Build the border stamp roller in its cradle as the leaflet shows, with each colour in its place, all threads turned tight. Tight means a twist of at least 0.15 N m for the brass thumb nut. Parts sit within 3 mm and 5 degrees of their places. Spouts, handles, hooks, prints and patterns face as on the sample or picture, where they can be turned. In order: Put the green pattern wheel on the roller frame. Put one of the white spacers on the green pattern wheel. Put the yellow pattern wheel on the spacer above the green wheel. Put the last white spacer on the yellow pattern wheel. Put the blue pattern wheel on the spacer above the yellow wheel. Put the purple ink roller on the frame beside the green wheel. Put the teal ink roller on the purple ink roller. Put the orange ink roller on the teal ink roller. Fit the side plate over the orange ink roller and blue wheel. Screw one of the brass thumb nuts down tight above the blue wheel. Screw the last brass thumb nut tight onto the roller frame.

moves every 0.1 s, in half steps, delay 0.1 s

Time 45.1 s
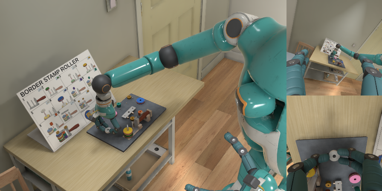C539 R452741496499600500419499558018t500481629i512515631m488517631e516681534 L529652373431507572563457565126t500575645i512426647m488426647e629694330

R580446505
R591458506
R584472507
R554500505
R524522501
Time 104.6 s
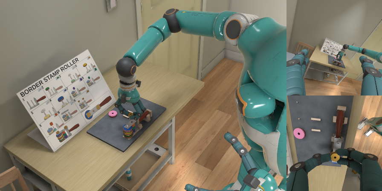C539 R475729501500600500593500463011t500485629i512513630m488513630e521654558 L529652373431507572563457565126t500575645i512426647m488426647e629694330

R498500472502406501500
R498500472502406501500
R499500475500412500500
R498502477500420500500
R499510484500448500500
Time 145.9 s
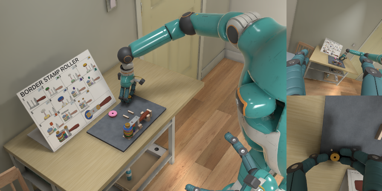C539 R471749555500600500462500408025t500478629i512521630m488520630e539663568 L529653373431507572563457565126t500575645i512426647m488426647e629694330

Rt500504500i500496500m500496500
R500502500t500505500m500495500
R500500500i500495500
Ri500495500m500495500
Rt500503500i500495500m500495500
Ri500495500m500495500
Rt500498500i500501500m500495500
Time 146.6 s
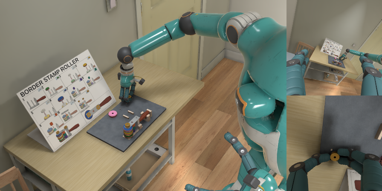C539 R471749555500600500462500408015t500483629i512515630m488514630e539663568 L529652373431507572563457565126t500575645i512426647m488426647e629694330

Rt500500499i500500499m500500499
Rt500502498i500498498m500499498
R502500501t500505497i500496498m500499498
R500498500t500503499i500498500m500499500
R500488500
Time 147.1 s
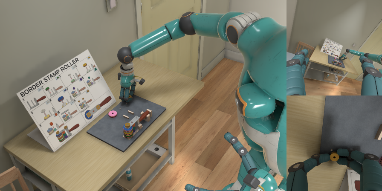C539 R471749555500600500462500408013t500483628i512514630m488513630e539663568 L529652373431507572563457565126t500575645i512426647m488426647e629694330

R500478496500496500500i500498500m500498500
R504474484500476500500t500503500i500497499m500497499
R507474468500454500500t500503499
R511476452500432500500t500504499i500496499m500496499
R514480442500414500500m500496498
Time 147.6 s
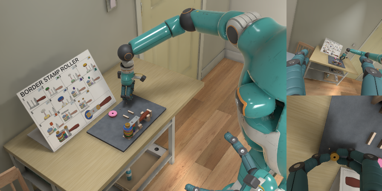C539 R472744552500600500479500402013t500483629i512513630m488512631e539659569 L529652373431507572563457565126t500575645i512426647m488426647e629694330

R515482440500410500500
R513482439500410500500t500505498i500496498
R514480437500408500500m500496498
R514482437500408500500
R513482439500408500500
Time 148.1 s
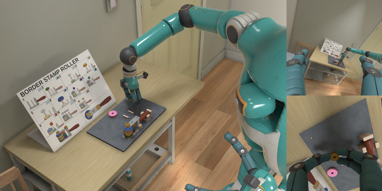C539 R475738535500600500560500420012t500484629i512513631m488512630e537655569 L529652373431507572563457565126t500575645i512426647m488426647e629694330

R515482440500408500500
R515482440500408500500
R513482439500408500500
R514480437500408500500
R515482440500410500500
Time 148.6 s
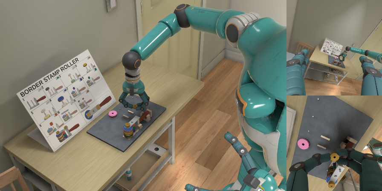C539 R479733518500600500600500496011t500484629i512513631m488512630e532654566 L529652373431507572563457565126t500575645i512426647m488426647e629694330

R513484444500414500500
R512488450500424500500
R508502466500452500500
R505514482500478500500
R501512494
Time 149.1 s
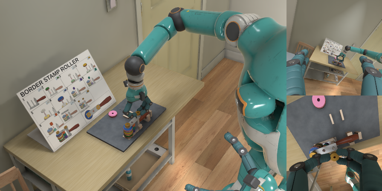C539 R482730504500600500578500562011t500484629i512513630m488512630e526656562 L529652373431507572563457565126t500575645i512426647m488426647e629694330

hold
hold
hold
hold
R496500504
R491502509
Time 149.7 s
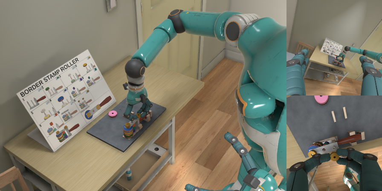C539 R482732503500600500576500565011t500484629i512513630m488512630e526657561 L529652373431507572563457565126t500575645i512426647m488426647e629694330

R489502512
R489502512
R494502508
R497504501
R500506500
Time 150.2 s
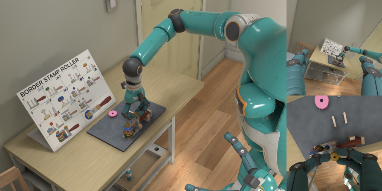C539 R480732506500600500576500565011t500484629i512513630m488512630e526657562 L529652373431507572563457565126t500575645i512426647m488426647e629694330

R500508500
R500508500
R500508500i500495497
R500508500
R500508500
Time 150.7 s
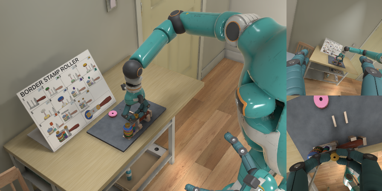C539 R480735506500600500576500565011t500484629i512512630m488512630e526658561 L529652373431507572563457565126t500575645i512426647m488426647e629694330

hold
R500502500
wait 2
R500502500500548500500
R500502500500596500500
R500502500500612500500
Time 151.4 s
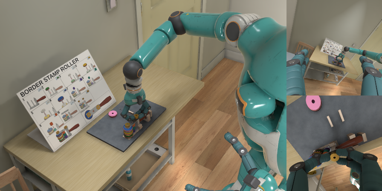C539 R480735506500600500590500544011t500484629i512512630m488512630e527659561 L529653373431507572563457565126t500575645i512426647m488426647e629694330

R500502500498616499500
R498502499498618499500e511528496
R498502499500614500500
R500502500500616500500
R500502500498618499500
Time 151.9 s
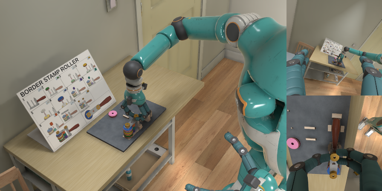C539 R480735506500600500581500442011t500484629i512512630m488512630e529665561 L529652373431507572563457565126t500575645i512426647m488426647e629694330

R500502500498618499500
R500502500499616497500e513536488
R500502500499616497500
R500502500500616500500
R498502499500616500500
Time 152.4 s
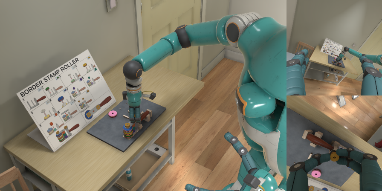C539 R480735506500600500485500401011t500484629i512512630m488512630e533673559 L529652373431507572563457565126t500575645i512426647m488426647e629694330

R498502499498616499500
R500502500498614499500
R500502500500616500500e517546475
R500502500500614500500i500497499
R500502500498616499500
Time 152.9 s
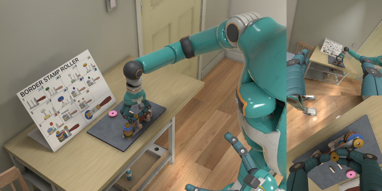C539 R480735506500600500405500469011t500484629i512512630m488512630e537683554 L529652373431507572563457565126t500575645i512426647m488426647e629694330

R500502500498616499500
R500502500500616500500
R499502502500614500500
R499502502498616499500
R500502500498618499500
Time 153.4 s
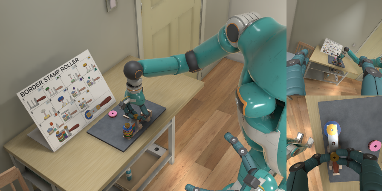C539 R480735506500600500428500569011t500484629i512512630m488512630e541695545 L529652373431507572563457565126t500575645i512426647m488426647e629694330

R500502500501616498500
R500502500501614498500e506526462
R500502500500616500500e503510486
R499502502498614499500e502502496
R499502502498608499500e501500498
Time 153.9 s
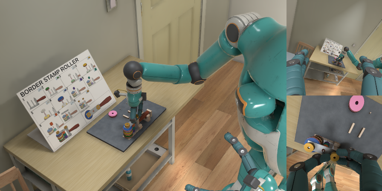C539 R480736505500600500529500596011t500484629i512512630m488512630e543703535 L529652373431507572563457565126t500575645i512426647m488426647e629694330

R500502500500568500500
R500502500500524500500
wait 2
Rt500503498i500498499m500498499
Rt500500501i500499500m500499500
Rt500498500i500502500m500501500
Rt500497500i500503500m500503500
Rt500496500i500504500m500504500
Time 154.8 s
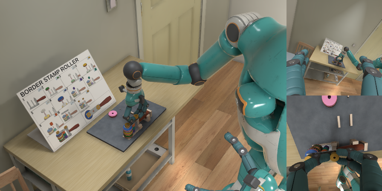C539 R480736506500600500565500576013t500483630i512513630m488512630e544703534 L529652373431507572563457565126t500575645i512426647m488426647e629694330

Rt500495500i500507500m500508500
Rt500497500
hold
Rm500502500
hold
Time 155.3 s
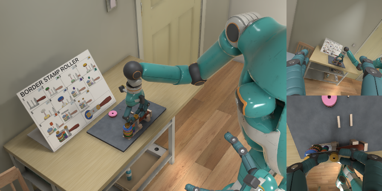C539 R480736506500600500565500576024t500479629i512520630m488520630e544704534 L529652373431507572563457565126t500575645i512426647m488426647e629694330

Ri500500501
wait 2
R499496497502452501500t500498501e488478532
R496490494502404501500e470434581
R500494496501388498500e461404599
R502500501501390498500e470416572
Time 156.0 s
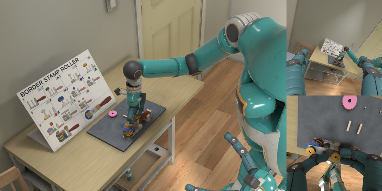C539 R480734505499600500524500597025t500478630i512520631m488521630e541697543 L529652373431507572563457565126t500575645i512426647m488426647e629694330

R504502502500388500500t500501500
R503500499500388500500
R502500501500388500500
R499498502500388500500
R502500501500390500500
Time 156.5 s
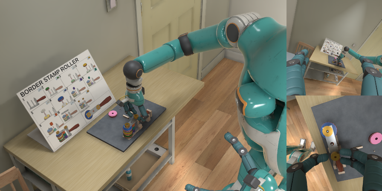C539 R480735505500600500426500567025t500479630i512520631m488521630e535680555 L529652373431507572563457565126t500575645i512426647m488426647e629694330

R502500501500390500500
R501500503500386500500
R499500502500388500500
R499500502500388500500
R499500502500388500500
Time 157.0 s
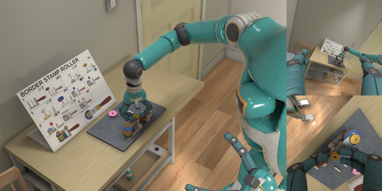C539 R480735506500600500405500468025t500479630i512520631m488521630e532671559 L529652373431507572563457565126t500575645i512426647m488426647e629694330

R499500502502388501500
R500500500501388503500
R500500500500388500500
R497500501500388500500
R497500501500388500500
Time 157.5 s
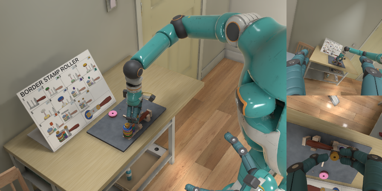C539 R480735506500600500483500402025t500479630i512520631m488521630e529663561 L529652373431507572563457565126t500575645i512426647m488426647e629694330

R500500500500388500500
R500500500502388501500
R498500499501388503500
R498500499500388500500
R500500500500388500500
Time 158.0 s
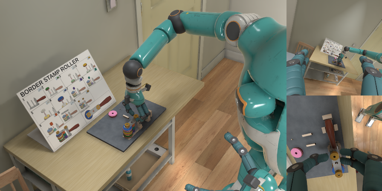C539 R480735506500600500578500438025t500479630i512520631m488521630e526658561 L529652373431507572563457565126t500575645i512426647m488426647e629694330

R501500498500388500500
R499498497502388501500
R500500500502388501500
R500500500500396500500
R500502500500436500500
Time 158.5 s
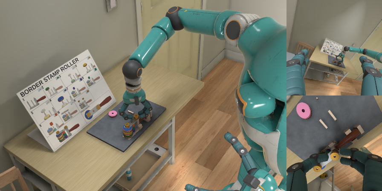C539 R480735506500600500593500538025t500479630i512520631m488521630e524654561 L529652373431507572563457565126t500575645i512426647m488426647e629694330

R500502500499478502500
hold
R500500500500500500500
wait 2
Rt500505500i500495500m500495501
R500500500500502500500
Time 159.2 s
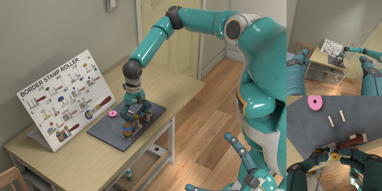C539 R480735506500600500584500554025t500479630i512520631m488521630e524653561 L529652373431507572563457565126t500575645i512426647m488426647e629694330

Ri500495500m500495500
R500500500500502500500t500503500i500495500m500494500
Rt500498500i500495500m500494500
R500500500500510500500i500495500
R500500500500546500500t500500499i500499499m500499499
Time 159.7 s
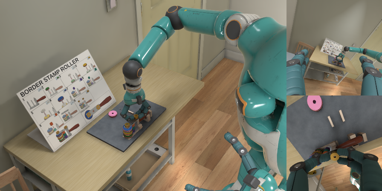C539 R480735506500600500585500552014t500482630i512514631m488513631e524653561 L529652373431507572563457565126t500575645i512426647m488426647e629694330

R498500499498586499500t500504498i500499498m500499498
R498500499498606499500t500506497i500497497m500497497
R498500499500610500500t500506497i500495497m500496497
R500500500501610498500i500494498m500495498
R500498500498610499500
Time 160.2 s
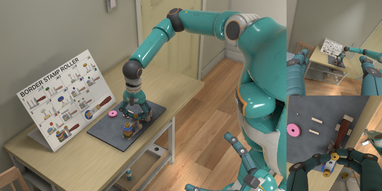C539 R480735506500600500595500470012t500484629i512513630m488512630e525656561 L529652373431507572563457565126t500575645i512426647m488426647e629694330

R500500500498612499500t500505498
R500500500500612500500
R500500500501612498500
R500500500498612499500
R500500500498610499500
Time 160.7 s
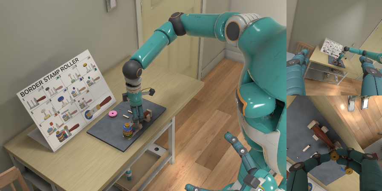C539 R480735506500600500520500402011t500484629i512512631m488512630e527660561 L529652373431507572563457565126t500575645i512426647m488426647e629694330

R500500500500612500500
R500500500500612500500
R501500498498612499500e512530495
R499500497498610499500
R498500499500610500500
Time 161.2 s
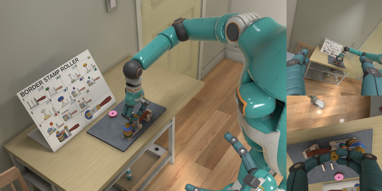C539 R480735506500600500423500436011t500484629i512512631m488512630e530666561 L529652373431507572563457565126t500575645i512426647m488426647e629694330

R499500497500610500500
R501500498498614499500
R501500498498612499500
R499500497501612498500
R499500497501612498500
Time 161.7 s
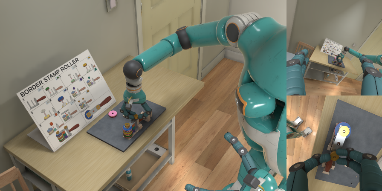C539 R480735506500600500406500535011t500484629i512512631m488512630e533674558 L529652373431507572563457565126t500575645i512426647m488426647e629694330

R499500497498612499500
R498500499500612500500
R498500499500612500500
R499500497500612500500
R499500497500612500500
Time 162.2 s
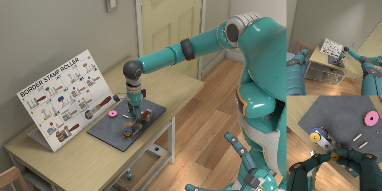C539 R480735506500600500486500599011t500484629i512512631m488512630e537685553 L529652373431507572563457565126t500575645i512426647m488426647e629694330

R498500499500612500500
R498500499500604500500
R498500499500564500500
R499500497500522500500
hold
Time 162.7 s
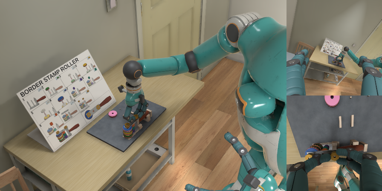C539 R480735505500600500563500578011t500484629i512512631m488512630e541695545 L529652373431507572563457565126t500575645i512426647m488426647e629694330

hold
Rt500503499i500497499m500498500
Rt500499500i500499500m500499500
Rt500498500i500501500m500501500
Rt500497500i500503500m500503500
Rt500496499i500504499m500504499
Rt500495500i500507499m500507499
Rt500497500i500507499m500507499
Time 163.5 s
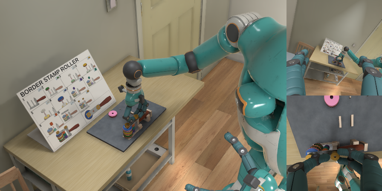C539 R480735505500600500563500578017t500481629i512515631m488515631e540695544 L529652373431507572563457565126t500575645i512426647m488426647e629694330

Ri500505500m500505500
Ri500501500m500502500
Rt500500501
hold
hold
R499500502500452500500t500499501
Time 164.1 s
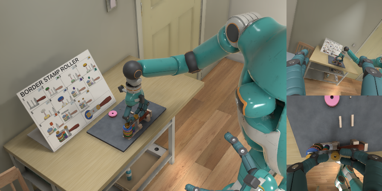C539 R480735505500600500563500578025t500479629i512521630m488521630e540695544 L529652373431507572563457565126t500575645i512426647m488426647e629694330

R499498502502402501500
R502500501503386499500
R503498499502386501500e482452536
R500498500500384500500
R500500500500386500500
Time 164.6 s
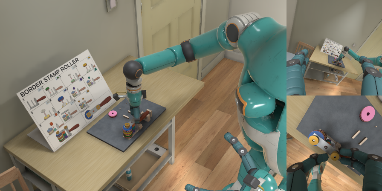C539 R480735505500600500477500597025t500478630i512520630m488521630e537686552 L529653373431507572563457565126t500575645i512426647m488426647e629694330

R500500500500386500500
R502500501500384500500
R501500503500384500500
R501500503502386501500
R499500502502384501500
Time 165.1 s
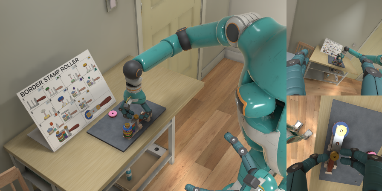C539 R480735506500600500403500524025t500478630i512520630m488521630e533675558 L529652373431507572563457565126t500575645i512426647m488426647e629694330

R500498500500384500500
R499498502500386500500
R499500502500386500500
R499500502500384500500
R500500500500384500500
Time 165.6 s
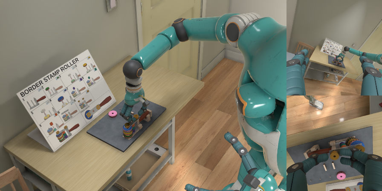C539 R480735506500600500434500425025t500478630i512520630m488521630e530666560 L529652373431507572563457565126t500575645i512426647m488426647e629694330

R498500499500386500500
R498500499500386500500
R499500502502386501500
R500500500501384503500
R498500499500386500500
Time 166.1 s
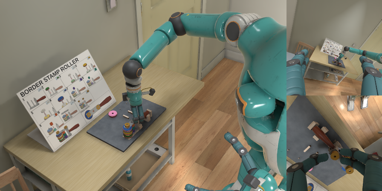C539 R480735506500600500537500407025t500478630i512520630m488521630e527660561 L529652373431507572563457565126t500575645i512426647m488426647e629694330

R498500499500386500500
R498500499500384500500
R501500498502384501500
R499500497501384503500
R500500500500384500500
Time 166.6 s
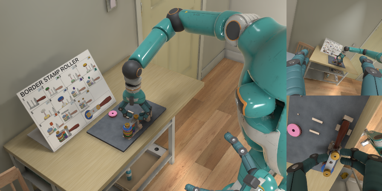C539 R479735506500600500600500491025t500478630i512520630m488521630e525655561 L529652373431507572563457565126t500575645i512426647m488426647e629694330

R500500500500386500500
R501500498500394500500
R501502498500434500500
R500502500500476500500
hold
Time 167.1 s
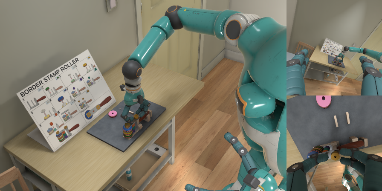C539 R479735505501600500573500568025t500478630i512520630m488521630e524652561 L529652373431507572563457565126t500575645i512426647m488426647e629694330

hold
R500500500500502500500t500504499i500496500m500496500
Rt500505499i500495500
R500500500500502500500m500496500
Rt500504500i500495500m500496500
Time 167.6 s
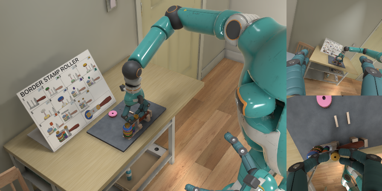C539 R479735505501600500573500568019t500482629i512517630m488518630e524652561 L529652373431507572563457565126t500575645i512426647m488426647e629694330

R500500500500502500500i500495500m500496500
R500500500500510500500t500502500i500495500m500496500
R499500502500548500500t500497500i500501500m500495500
R499500502500590500500t500500499i500499499m500499500
R497500501500608500500t500503498i500498498m500499499
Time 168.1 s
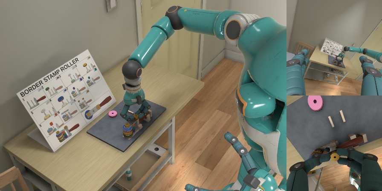C539 R480735506500600500588500547014t500483630i512514631m488514631e524653561 L529652373431507572563457565126t500575645i512426647m488426647e629694330

R498502499500614500500t500506497i500495498m500497498
R500502500498616499500
R499500502498616499500t500505498i500495498m500495498
R500500500500616500500
R500500500500616500500
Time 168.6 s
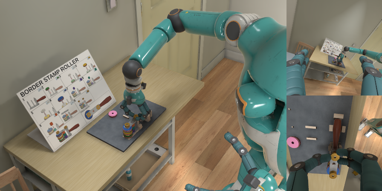C539 R479735506500600500582500443011t500485628i512513630m488514630e526656561 L529652373431507572563457565126t500575645i512426647m488426647e629694330

R500500500498614499500i500495498
R500500500498614499500
R500500500501614498500
R500500500499616497500
R500500500498614499500e513528497
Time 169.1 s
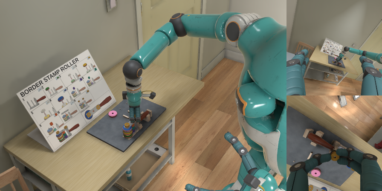C539 R480735506500600500487500401011t500485629i512512630m488513630e528661561 L529652373431507572563457565126t500575645i512426647m488426647e629694330

R500500500500616500500
R501500498500618500500
R501502498500616500500
R501500498498614499500
R501500498498616499500
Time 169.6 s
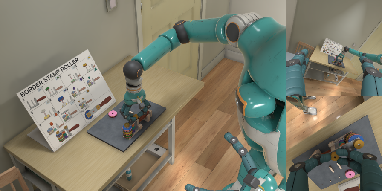C539 R480735506500600500406500466011t500485629i512512630m488513630e531669560 L529652373431507572563457565126t500575645i512426647m488426647e629694330

R501502498498614499500
R500500500500614500500
R500500500501616498500
R501502498499616497500
R498500499498616499500
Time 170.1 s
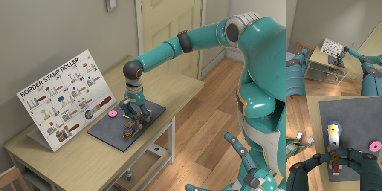C539 R480735506500600500427500568011t500485629i512512630m488513630e534678557 L529652373431507572563457565126t500575645i512426647m488426647e629694330

R498500499500616500500
R498500499500614500500
R498500499500614500500
R498500499500616500500
R498500499500608500500
